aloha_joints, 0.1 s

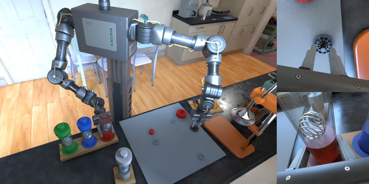R joints 42 -1 -108 78 33 -35 -130, 480 198 52, 66 67 -34, 71 -70 1, 56. L joints 88 96 -131 91 -47 0 -75, 215 683 44, 0 0 -100, -35 94 0, 28. Torso joints 933. Base. Camera 945 514 835, -73 -22 -65, -34 94 5
[1.529, 1.683, -2.280, 1.593, -0.825, -0.008, -1.306, 0.25, 0.735, -0.015, -1.886, 1.353, 0.584, -0.609, -2.261, 0.51, 0.933, 0.000, 0.000, 0.000]

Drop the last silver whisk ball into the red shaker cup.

[1.433, 1.652, -2.254, 1.579, -0.754, 0.007, -1.286, 0.25, 0.724, -0.021, -1.893, 1.325, 0.591, -0.588, -2.257, 0.42, 0.933, 0.000, 0.000, 0.000]
